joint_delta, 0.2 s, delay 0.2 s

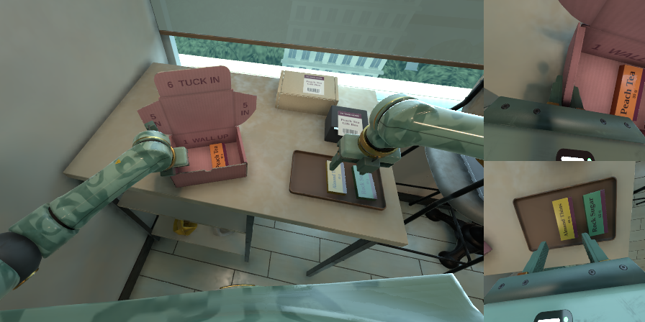R joints 66 66 -80 123 90 -94 100, 396 -301 116, 18 -3 -98, -24 -97 -1, 66. L joints 35 30 -52 100 49 -96 86, 502 176 29, 46 4 -89, 10 -99 1, 9. Torso joints 415. Base. Camera 113 -6 582, 57 -4 -82, -7 -100 0

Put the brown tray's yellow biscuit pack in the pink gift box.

R501505499498506495503500 L499501501502500501500496 B500500500
